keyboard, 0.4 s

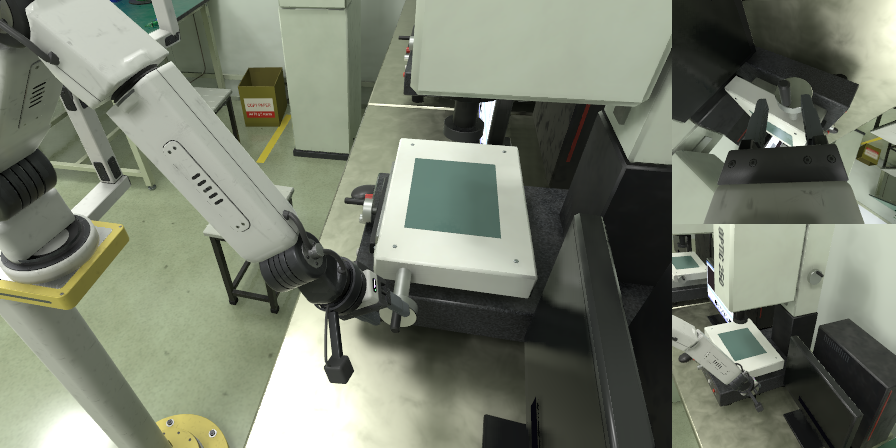R 49 499 377, 59 78 21, -81 57 14, 37. Camera 755, -3 66 75, 100 4 0

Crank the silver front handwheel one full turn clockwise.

> a19 r29 w41 k11 q10 l2
